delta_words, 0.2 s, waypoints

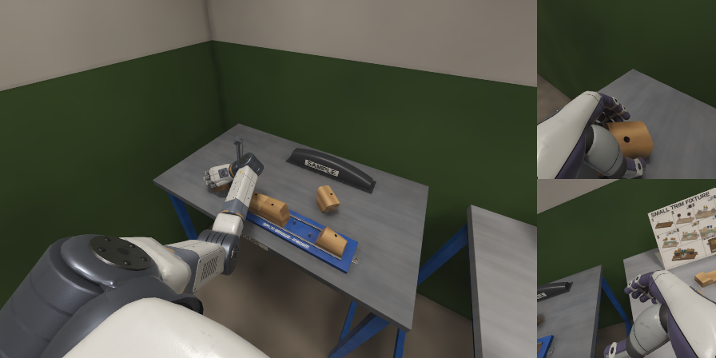R 538 405 35, -45 57 69, 84 0 54, 82, tips 15 -1 125, 21 95 126, 4 95 125, -12 96 122, -28 96 106. L -211 599 686, -24 71 66, 94 0 34, 60, tips 15 -8 125, 21 -85 126, 4 -83 125, -12 -85 122, -27 -86 109. Base. Camera 1534, 0 68 74, 100 0 0

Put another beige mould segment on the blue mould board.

R right 0t500500500i500500500m500499500r500501500l500501500 L down 11 tipaway 0 close 13t500493500i500506500m500503500r500505500l500505500 B500500500
